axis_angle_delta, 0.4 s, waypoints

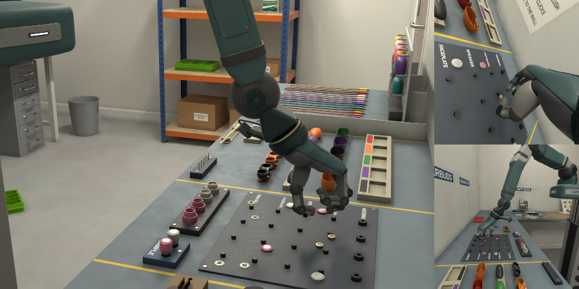R 541 338 840, 15 -13 -98, 64 77 0, 10, tips 17 29 107, 18 64 108, 6 44 74. Camera 861 -394 1227, -56 77 -32, 81 59 1

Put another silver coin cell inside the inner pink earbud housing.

position: 2.3 0.1 -2.1; rotation: 0.26 -0.36 -0.90 1.1; gripper: 0.9; thumb: 0.0 -0.1 0.1; index: 0.0 0.0 0.0; middle: 0.0 0.0 0.0
